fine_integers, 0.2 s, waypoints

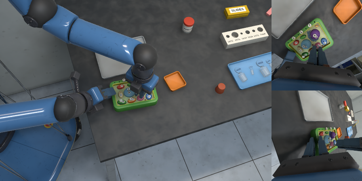R 442 170 37, 35 70 -63, 58 36 73, 16. L 547 197 66, 0 0 -100, 97 -24 0, 8. Camera 651 -261 1004, -12 44 -89, 95 32 4
44199,17021,3717,11363,25504,13387,1620,54737,19669,6573,-24701,-19396,1,837

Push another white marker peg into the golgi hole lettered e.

43990,16902,2718,11542,25743,13099,1400,54845,19685,6145,-24706,-19410,4,570
